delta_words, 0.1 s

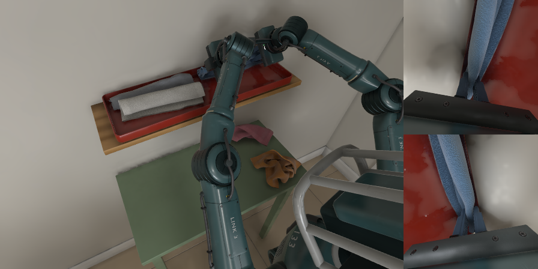R 179 442 766, -31 71 64, -32 -71 63, 14. L 21 444 685, -32 71 63, 31 71 -64, 12. Base. Camera 836, -1 75 67, 100 1 0

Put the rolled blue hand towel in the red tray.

R right 1 up 1 near 1 open 38 L up 2 near 1 open 40 B500500500
